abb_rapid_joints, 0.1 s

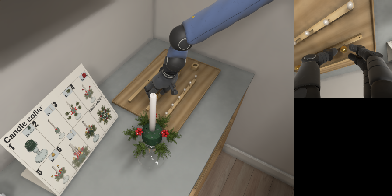R joints 87 53 -122 95 -45 -23 69, 807 -465 76, 33 -11 -94, 50 86 7, 32, tips 0 -28 176, 15 26 178, -15 27 178. Torso joints 916. Base. Camera 400 226 898, 38 -57 -73, -83 -56 0
MoveAbsJ [87.0,53.2,-122.1,95.2,-44.7,-22.5,69.2], vmax, fine, tool0;
g_MoveTo 32.1;
Set_thumb [0.0,-28.1,176.5];
Set_index [15.2,26.3,178.3];
Set_middle [-15.2,26.7,177.6];
Set_torso [916.1];
Set_base [0.0,0.0,0.0];

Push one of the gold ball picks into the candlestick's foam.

MoveAbsJ [85.8,52.7,-122.0,93.8,-43.5,-22.7,68.5], vmax, fine, tool0;
g_MoveTo 31.9;
Set_thumb [0.0,-27.3,176.4];
Set_index [15.2,26.0,178.2];
Set_middle [-15.2,26.8,177.5];
Set_base [0.0,0.1,0.0];
